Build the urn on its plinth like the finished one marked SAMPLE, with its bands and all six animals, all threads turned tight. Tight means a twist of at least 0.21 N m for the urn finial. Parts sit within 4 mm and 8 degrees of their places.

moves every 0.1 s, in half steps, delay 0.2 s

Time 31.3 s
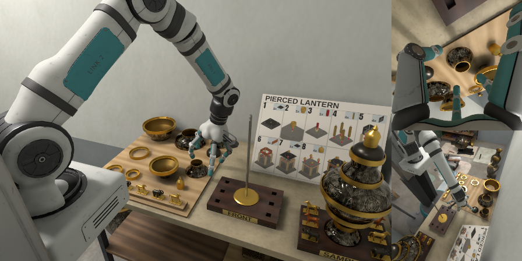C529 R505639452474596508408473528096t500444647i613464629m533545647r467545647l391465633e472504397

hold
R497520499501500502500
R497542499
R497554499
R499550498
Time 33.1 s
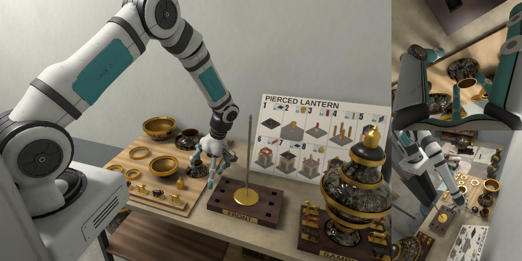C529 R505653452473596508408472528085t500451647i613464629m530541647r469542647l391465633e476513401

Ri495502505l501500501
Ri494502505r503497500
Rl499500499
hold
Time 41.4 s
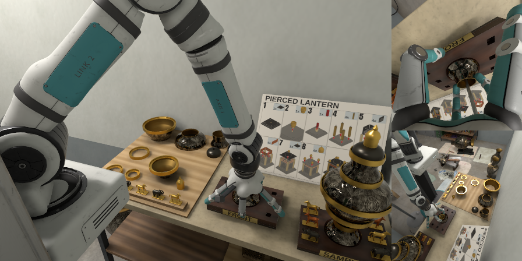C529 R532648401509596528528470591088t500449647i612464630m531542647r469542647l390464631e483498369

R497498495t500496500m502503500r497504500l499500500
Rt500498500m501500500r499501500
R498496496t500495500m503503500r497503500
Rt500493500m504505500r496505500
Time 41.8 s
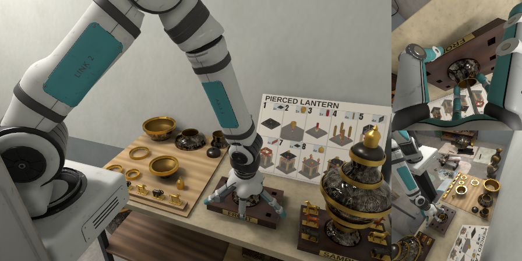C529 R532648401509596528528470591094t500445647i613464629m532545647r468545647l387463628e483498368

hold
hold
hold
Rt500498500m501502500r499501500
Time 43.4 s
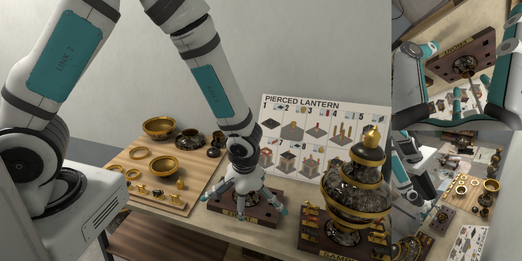C529 R529635389509595528528470591113t500435647i613464629m538552647r462552647l387464629e473488360

R466486485495490498500
R449496522491480495500
R430504553488470494500
R414508574486462493500
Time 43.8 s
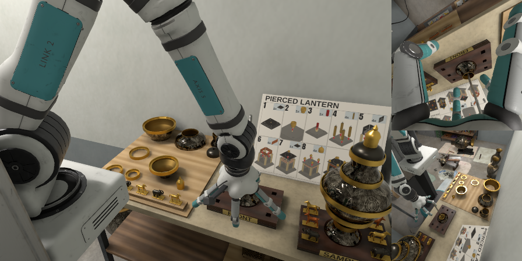C529 R521632385509596526520473594114t500435647i613464629m538552647r461553647l387464629e466483358

R405510585484454494500
R398510584482448495500
R394508579480444496500
R393504577481442498500
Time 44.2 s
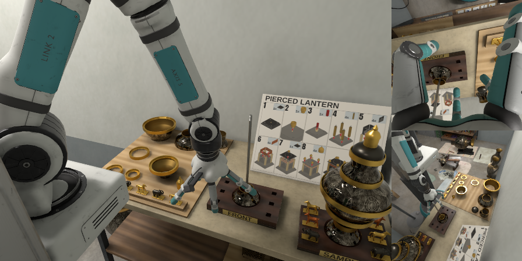C529 R501634402506598516487484598114t500435647i613464629m538552647r461553647l387464629e458482369

R392504576482442500500
R392508576485448501500
R392510576488456503500
R393512573491468504500
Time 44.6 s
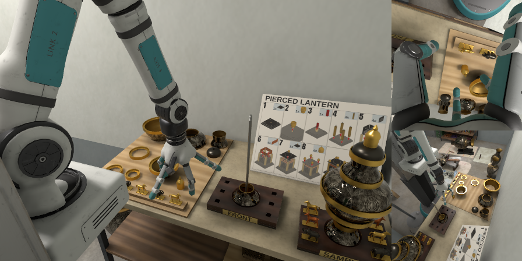C529 R478636419504600505448498586114t500435647i613464629m538552647r461553647l387464629e449482381

R392514571495478504500
R392518567497486504500
R395520563499492503500
R413526550502496504500
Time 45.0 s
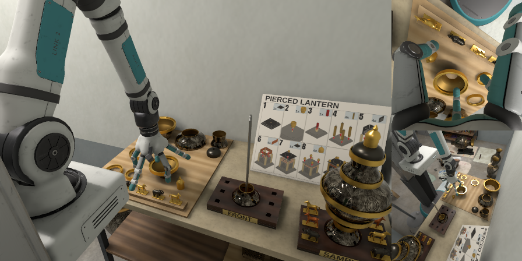C529 R455639434502600500433502574114t500435647i613464629m538552647r461553647l387464629e439485392

R437532535502498504500
R468538517
R492536506
R502522499501500502500
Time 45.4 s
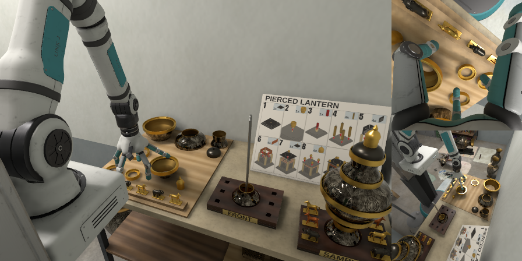C529 R441646442501600500431501573114t500435647i613464629m538552647r461553647l387464629e433490402

hold
hold
hold
hold
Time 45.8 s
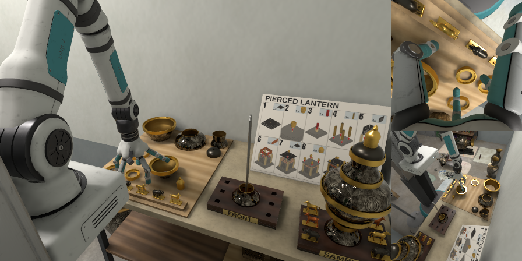C529 R441649443501600500431501573114t500435647i613464629m538552647r461553647l387464629e433492404

R502500499
R504500498
hold
hold
hold
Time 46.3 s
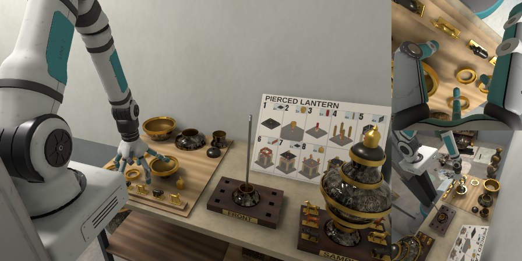C529 R441649443501600500431501573114t500435647i613464629m538552647r461553647l387464629e434492404

R502514499
R502528499501500502500
R502530499
R501524497
R500514496
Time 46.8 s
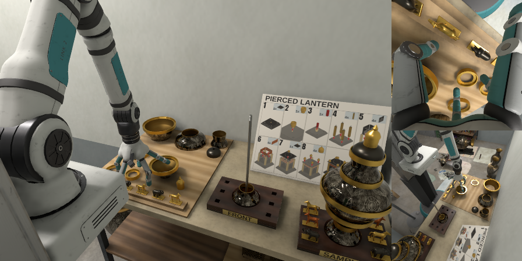C529 R441653443500600500431500573114t500435647i613464629m538552647r461553647l387464629e435496408

hold
R501498497
Rt500502500m500499500r501499500
Rt500505500m497497500r503496500
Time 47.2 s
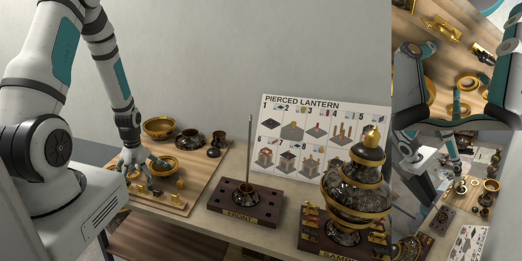C529 R441656443500600500431500573114t500435647i613464629m538552647r461553647l387464629e435497409

Rm495494500r505493500
Rm497497500r503496500
Rt500502500m498496500r503496500
Rm501501500r500501500
Rt500502500
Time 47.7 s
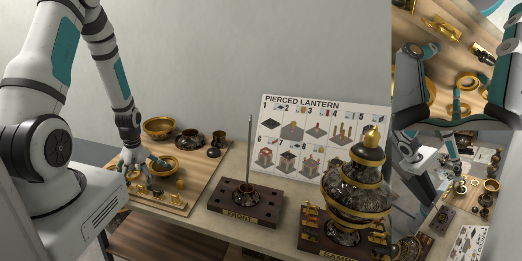C529 R441656443500600500431500573104t500440647i613464629m536548647r464548647l387464629e435497409

Rt500504500
Rt500501500m498499500r502499500
Rt500502500i498500502m497497500r503497500l502500502
Rt500502500i496501503r504496500l504501503
Ri495501504m497497500l505501504
Rt500502500i496501503l504501503
Ri494502505l506502504
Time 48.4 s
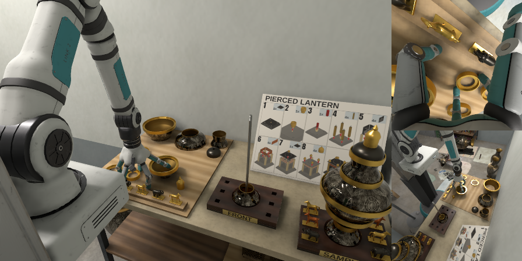C529 R441656443500600500431500573100t500443647i610464632m536548647r465547647l390464632e435497409

Ri494502505l506502505
hold
R501496497
R501486497i499500500
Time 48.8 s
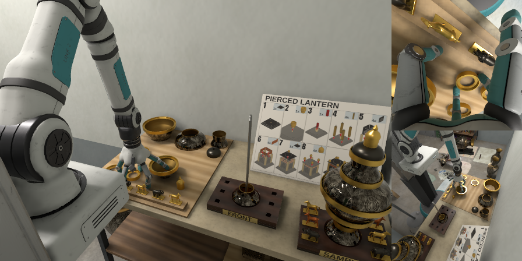C529 R441656443500600500431500573099t500445647i604466637m536547647r465546647l396466636e435497409

R501474497
R501462497l500500499
R501458497i500501500l499500499
R502470499i500500501l500500499
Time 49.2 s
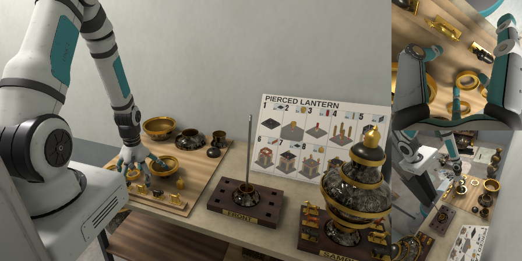C529 R441653443500600500431500573098t500445647i602467638m536547647r465546647l398467638e434494406

Rl500500501
Rl501500501
Ri502499498
Ri504499497l497499497
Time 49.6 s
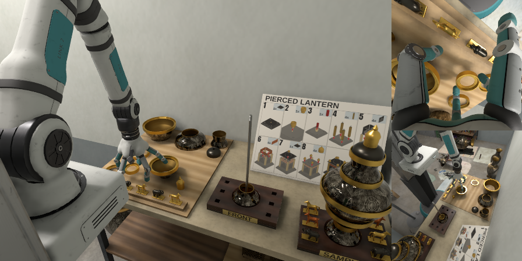C529 R441648443500600500431500573098t500445647i603467638m536547647r465546647l397466637e434492403

R501494497
R508478494
R520456491502502499500l494498495
R547438482502504499500
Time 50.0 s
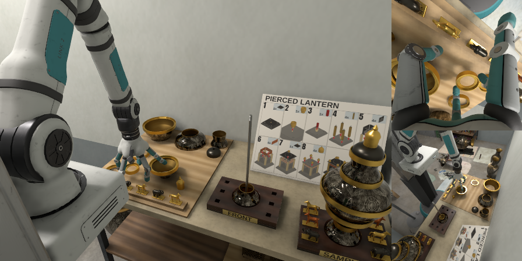C529 R441647443500600500431500573098t500445647i605466636m536547647r465546647l399467639e434490402

R571428473502506499500
R590424466504506498500
R598424464503506496500
R602422463501506497500
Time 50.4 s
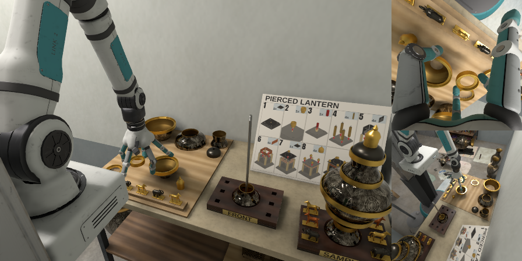C529 R453634439501600502434499575098t500445647i606466635m536547647r465546647l399467639e437482387

R599420462501506497500
R599418462501504497500
R597416463501504497500
R596414463501504497500
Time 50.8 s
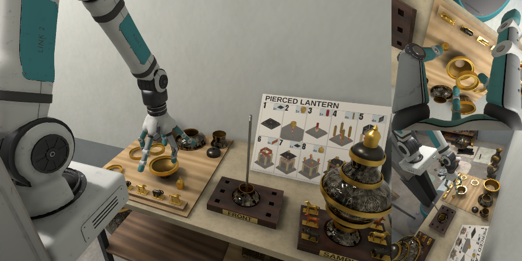C529 R474618431502600503437499578098t500445647i606466635m536547647r465546647l399467639e438476372

R594414464500508496500
R596416465502514495500
R597416467506524495500
R597418463512538497500
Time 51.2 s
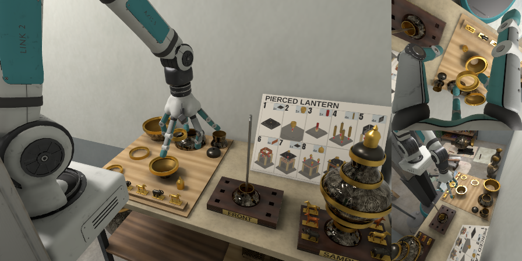C529 R494600424504600504441499580098t500445647i606466635m536547647r465546647l399467639e437474362

R596422455515552499500
R593426445518560505500
R589428436518562509500
R581438433517558512500
